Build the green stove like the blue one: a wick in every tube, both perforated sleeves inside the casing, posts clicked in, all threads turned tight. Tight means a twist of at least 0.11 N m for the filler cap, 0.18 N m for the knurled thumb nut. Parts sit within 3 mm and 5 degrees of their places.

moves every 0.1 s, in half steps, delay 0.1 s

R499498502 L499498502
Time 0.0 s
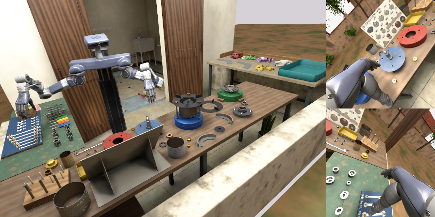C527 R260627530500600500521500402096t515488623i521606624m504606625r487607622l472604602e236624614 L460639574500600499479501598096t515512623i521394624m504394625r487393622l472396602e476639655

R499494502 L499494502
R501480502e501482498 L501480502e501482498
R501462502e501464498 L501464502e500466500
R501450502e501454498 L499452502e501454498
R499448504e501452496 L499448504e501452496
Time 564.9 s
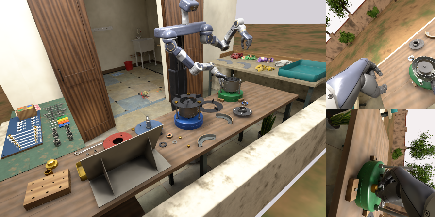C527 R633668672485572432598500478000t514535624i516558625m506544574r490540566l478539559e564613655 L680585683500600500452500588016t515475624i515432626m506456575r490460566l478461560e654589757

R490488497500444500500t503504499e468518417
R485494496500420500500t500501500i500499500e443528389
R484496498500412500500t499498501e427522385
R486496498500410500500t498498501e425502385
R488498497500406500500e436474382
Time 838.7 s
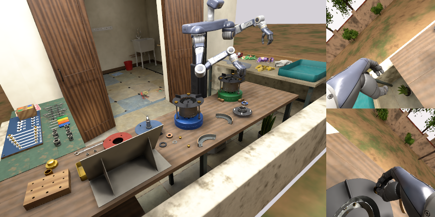C527 R656635634499600500574501433000t515542622i523555624m506554624r491540558l479540553e565613635 L743585718500600500450500587038t515480624i524427626m506427626r490460566l479461560e704558810

R494496500500392500500t500494502e431454478
R496498499501394498500
R499498498501394498500l500500502
R499498498501396498500r499500502
R498498499502396499500
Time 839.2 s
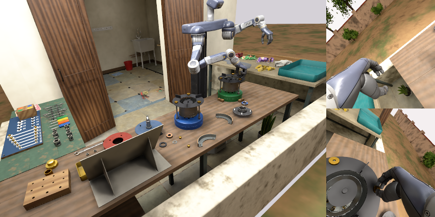C527 R655634634499600499597501525006t515536624i524557625m506557625r490540565l479539559e556600628 L743585718500600500450500587038t515480624i524427626m506427626r490460566l479461560e704558810

R498498499502394499500r500500501
R500496500501394498500
R499498502501392498500
R499498502501390498500e597458476
R499500502500392500500
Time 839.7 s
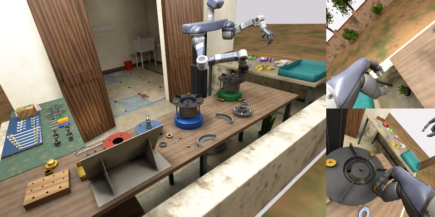C527 R656634633500600500531500595006t515536624i524557625m506557625r490540566l479539559e577591620 L743585718500600500450500587038t515480624i524427626m506427626r490460566l479461560e704558810

R498504501500394500500
R498504501500420500500e576468502
R498502499500462500500
R496500499
R494500500
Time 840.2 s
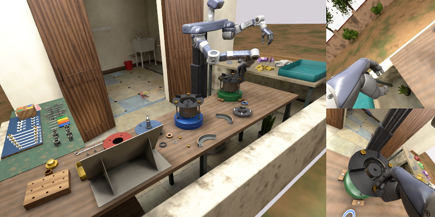C527 R656635634500600500475500597006t515536624i524557625m506557625r490540566l479539559e592585620 L743585718500600500450500587038t515480624i524427626m506427626r490460566l479461560e704558810

hold
R498506501
R498516501
R498516501500528500500
R498514499498572499500e436530499
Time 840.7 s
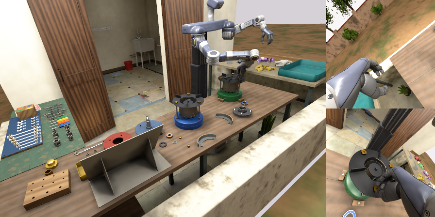C527 R656636634500600500483500599006t515536625i524557625m506556624r490540566l479539559e590586620 L743585718500600500450500587038t515480624i524427626m506427626r490460566l479461560e704558810

R497514497500602500500m500502502e406542504
R497514497500610500500i500500501e397548514
R496514499500610500500m500503503e399548523
R496514499500610500500t501501500e405544531
R496514499502610501500t501502500e416540536
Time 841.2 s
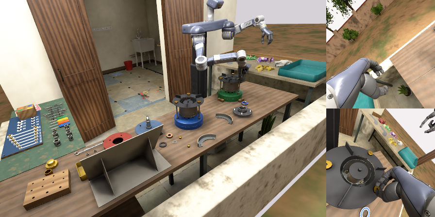C527 R656636634500600499572500570005t514535625i523556625m506555624r490540566l479539559e565596623 L742585718500600500450500587038t515480624i524427626m506427626r490460566l479461560e704558810

R496514499502608501500i500502501m501504503
R494514500500604500500i500502500m501505503
R495516503499600502500
R495516503501600502500t502502499i500502500m500505503
R497514503502602501500i501502501m500505504
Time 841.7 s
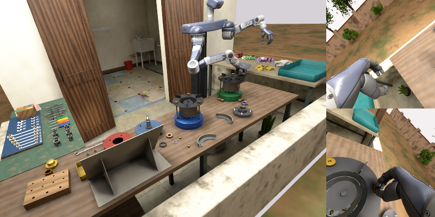C527 R656636633500600499598500481005t514536625i523557625m506556624r490540566l479539559e555605632 L742585718500600500450500587038t515480624i524427626m506427626r490460566l479461560e704558810

R497514503502606501500t502502499m500506504
R497514503502608501500t502503499
R499510504502596501500m501507504
R498502506502556501500
R499494504502506501500i499499499m501507504e510496494
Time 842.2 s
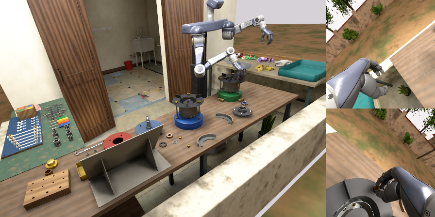C527 R656635634500600500553500415006t515537624i524558626m506557625r490540566l479539559e571615637 L743585718500600500450500587038t515480624i524427626m506427626r490460566l479461560e704558810

R498494501502450501500t501502500e456482486
R496494501500410500500t499499501
R494494500501394498500
R496496501501392498500m500500499
R498498499501394498500m499496498
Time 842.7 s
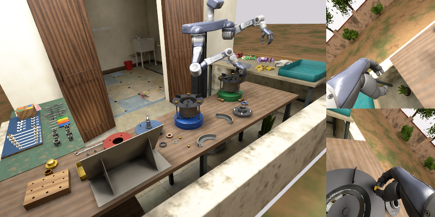C527 R655634634499600500597501475008t515537625i523557625m507562628r490540566l479539559e557608633 L742585718500600500450500587038t515480624i524427626m506427626r490460566l479461560e704558810

R499498498501396498500m499495498
R499496498502396499500
R500496500502396499500m500498499
R500498500501394498500
R498498501501392498500e579460467
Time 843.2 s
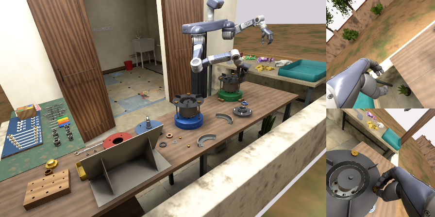C527 R656634633499600500575501566005t515537625i523557625m506557625r490540566l479539559e564597624 L743585718500600500450500587038t515480624i524427626m506427626r490460566l479461560e704558810

R498498501501392498500
R499498502501392498500
R499502502500390500500e606456491
R499504502500398500500
R498502501500438500500
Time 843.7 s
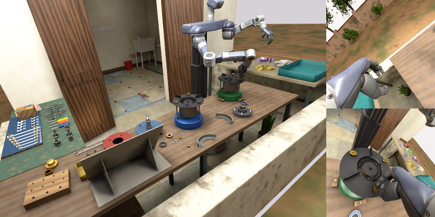C527 R656635634500600500485500599005t515537625i523557625m506557625r490540566l479539559e589586620 L743585718500600500450500587038t515480624i524427626m506427626r490460566l479461560e704558810

R496500501500478500500
R494500498
hold
hold
hold
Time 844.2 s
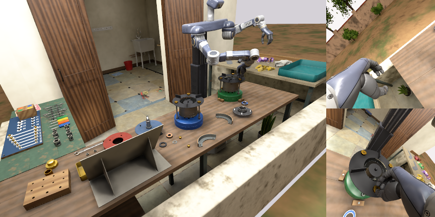C527 R656635633500600500475500597005t515537625i523557625m506557625r490540566l479539559e592585620 L742585718500600500450500587038t515480624i524427626m506427626r490460566l479461560e704558810

R499510502
R498518501500508500500
R496516499498546499500e459520497
R497514497498586499500m500502501e419534499
R497514497500604500500e401544507
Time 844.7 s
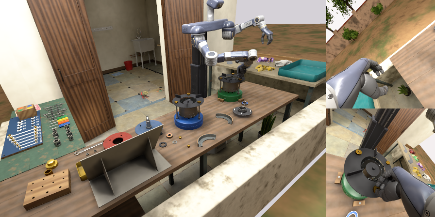C527 R656636634500600500507500600004t514536625i523555624m506555624r490540566l479539559e583589620 L743585719500600499450500587038t515480624i524427626m506427626r490460566l479461560e704558810

R497514497500610500500i501503502e396548518
R497514497500610500500m501503501e398548527
R494516498498610499500t501500499i501504502m501503502e408544533
R494516498498608501500m501503502e420538537
R494516498499606502500t502501499i501505502e439534535
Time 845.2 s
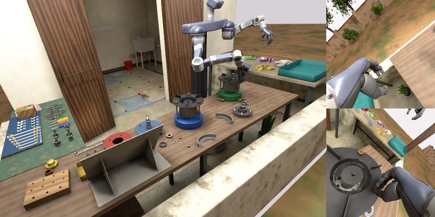C527 R656635634500600500588500547005t514535624i523554625m507556625r490540566l479539559e559599626 L743585718500600500450500587038t515480624i524427626m506427626r490460566l479461560e704558810

R494516500501604502500i501506502
R495516503501600502500m500503502
R495516503499602502500t501502500i501507502
R495516503499608502500
R497516503501610502500t501502500i501508503
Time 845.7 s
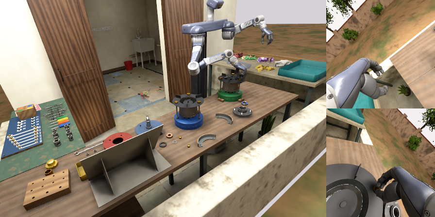C527 R656635633501600499589499455005t515536624i523555625m506557625r490540566l479539559e558609634 L742585718500600500450500587038t515480624i524427626m506427626r490460566l479461560e704558810

R497516503501608502500t501502500
R497508503502578501500
R499500504i502508502
R498496501501476502500t499500500i501503500e484488491
R496494501499426502500t499499500i500496498
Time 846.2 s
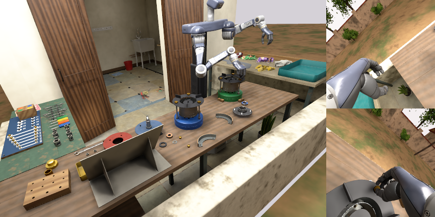C527 R656635634500600500560500420008t516538624i525562627m506558626r490540566l479539559e569615637 L743585718500600500450500587038t515480624i524427626m506427626r490460566l479461560e704558810

R494494500500400500500i499495498m500501500
R494494500501392498500m500499499e430454475
R496496499501392498500m500498499
R499498498502396499500
R501498498502396499500
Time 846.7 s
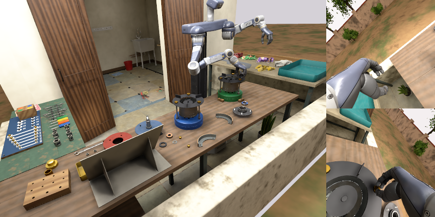C527 R655635634499600500600501504006t515537624i524557625m507558626r490540566l479539559e555603630 L742585718500600500450500587038t515480624i524427626m506427626r490460566l479461560e704558810

R500496500501396498500
R498496501501396498500
R498498501501394498500
R498500501501392498500
R499498502500390500500e597456476
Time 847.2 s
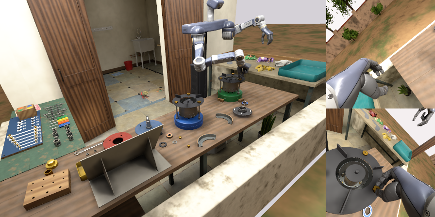C527 R655634633500600500552500585006t515537624i524557625m507557626r490540566l479539559e571594622 L743585718500600500450500587038t515480624i524427626m506427626r490460566l479461560e704558810

R500500500500390500500
R500504500500392500500e605456495
R498504501500418500500
R498500501500460500500
hold
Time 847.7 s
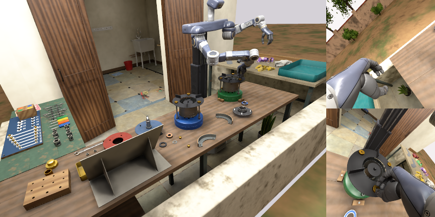C527 R656635634500600500476500597006t515537624i524557625m507557626r490540566l479539559e592585620 L743585718500600500450500587038t515480624i524427626m506427626r490460566l479461560e704558810

hold
hold
hold
hold
R498502501
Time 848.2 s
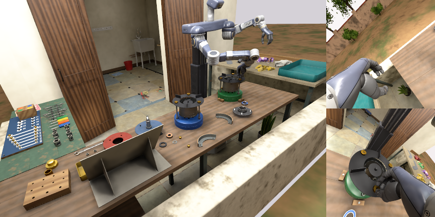C527 R656635633500600500476500597006t515537624i524557625m507557626r490540566l479539559e592585620 L743585718500600500450500587038t515480624i524427626m506427626r490460566l479461560e704558810

hold
hold
hold
R498508501
R498516501500506500500
R498516499500544500500
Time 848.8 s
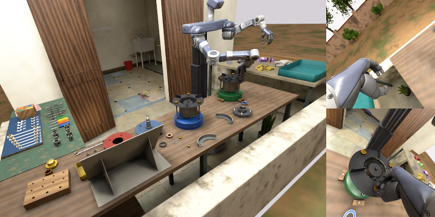C527 R656635634499600500476500597005t515537624i524556625m506556625r490540566l479539559e591586620 L743585718500600500450500587038t515480624i524427626m506427626r490460566l479461560e704558810

R499516498498586499500e421536500
R497516497498606499500i500502501m500502501e399542506
R497516497500610500500i500503502e396548518
R497516497500610500500m500503501e400548527
R497516497498610499500i501504502e406542533
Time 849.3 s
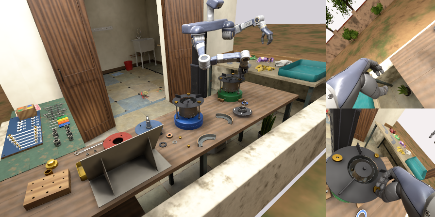C527 R656636634500600501555500584005t514535625i523554625m506556625r490540566l479539559e568595623 L742585718500600500450500587038t515480624i524427626m506427626r490460566l479461560e704558810

R497518497498608501500t502502500i501505502m500503502
R496518499499606502500t502503500i501506502
R494518498499602502500
R494518500499600502500t502503499i501507502
R496518501499602502500t502503499i501508502
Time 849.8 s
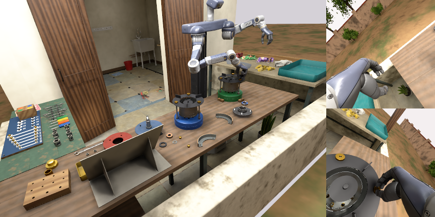C527 R656636634500600500600500502005t514536625i523554625m506557625r490540566l479539559e554604631 L742585718500600500450500587038t515480624i524427626m506427626r490460566l479461560e704558810

R496518501501606502500m500503501
R498518501501610502500t502503499i502508502
R498516501501610502500m500502502e587542523
R497510503501578502500t502503499i502508503
R499500502501534502500i502508503m501501502
